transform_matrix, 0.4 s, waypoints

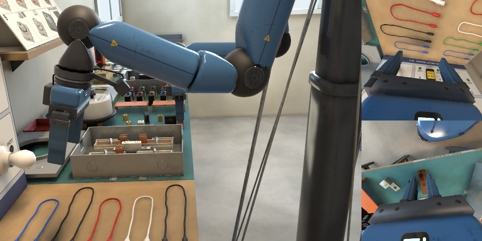R 308 -289 48, 0 0 -100, 1 100 0, 26. L 525 305 203, 24 5 -97, -1 100 5, 94. Base. Camera 303 926 475, 0 -94 -35, -100 1 -3
right matrix: -1.000 0.005 0.000 0.308 0.005 1.000 -0.003 -0.289 0.000 -0.003 -1.000 0.048; gripper: 0.026
left matrix: -0.971 -0.007 0.241 0.525 0.005 0.999 0.049 0.305 -0.241 0.049 -0.969 0.203; gripper: 0.094
base: 0.000 0.000 0.000

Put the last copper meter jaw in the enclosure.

right matrix: -1.000 0.006 0.000 0.307 0.006 1.000 -0.003 -0.288 0.000 -0.003 -1.000 0.026
left matrix: -0.971 -0.007 0.241 0.526 0.005 0.999 0.049 0.305 -0.241 0.049 -0.969 0.203
